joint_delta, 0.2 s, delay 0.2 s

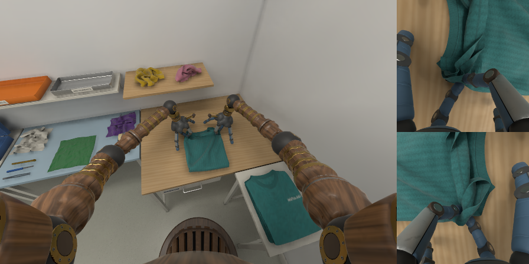R joints 25 55 -73 53 69 -82 64, 782 -145 826, -13 25 -96, 74 -62 -26, 4, tips 0 -13 177, 128 0 171, 2 11 175, -130 0 170. L joints 28 48 -71 68 59 -81 96, 754 89 826, -4 -28 -96, -43 -86 27, 1, tips 0 13 175, 128 0 171, 1 -8 172, -126 0 172. Torso joints 459. Base. Head 0 52. Camera 115 0 1696, 61 0 -79, 0 -100 0

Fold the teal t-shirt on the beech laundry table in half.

R495501506488498510507535t500484502i518500487m498518504r485500488 L499499503497489508516537t500516504i518500487m499480507r481500486 E500500
